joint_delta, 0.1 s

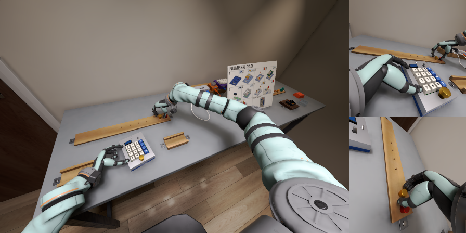R joints 68 55 -54 84 97 -62 10, 618 -182 30, 0 0 -100, 71 70 0, 31, tips 12 17 105, 20 61 105, 5 61 105. L joints 20 31 -31 128 31 -57 103, 451 32 35, 16 -85 -49, -98 -18 -1, 39, tips 16 -4 105, 15 -75 106, 6 -37 61. Torso joints 189. Base. Camera 173 -36 490, 63 -34 -70, -40 -91 8

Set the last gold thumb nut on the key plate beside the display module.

R501499500498501499499487t500507500i500491500m500491500 L502499497494503498500501t496500500i497500500m500500500 B500500500
